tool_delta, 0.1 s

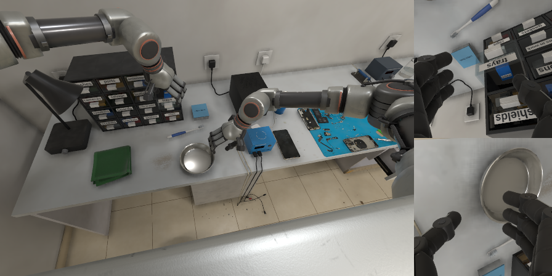R 54 617 389, -42 90 -8, -89 -43 -16, 52, tips 0 -37 145, 23 32 146, 0 32 146, -23 32 146. L -141 440 506, 7 95 30, -94 -4 33, 74, tips 0 47 145, 23 -45 147, 0 -45 147, -23 -45 146. Camera 706, 0 82 57, 100 0 0

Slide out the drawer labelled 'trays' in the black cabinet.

R501500504500500500494t500502500i500501500m500501500r500501500 L483498519498497482501t500500500i500499500m500499500r500500500
